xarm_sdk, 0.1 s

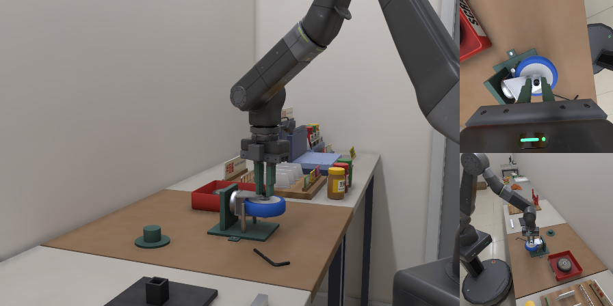R 552 147 106, 0 0 -100, -92 -40 0, 19. Base. Camera -367 689 375, 88 -43 -17, -44 -90 -1
arm.set_servo_cartesian([551.5, 146.5, 105.6, 179.9, 0.0, -66.4])
arm.set_gripper_position(145)
base.move(0.0, 0.0, 0.0)

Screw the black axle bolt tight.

arm.set_servo_cartesian([551.4, 147.2, 105.3, 180.0, -0.2, -43.7])
arm.set_gripper_position(0)
base.move(0.1, -0.1, 0.0)
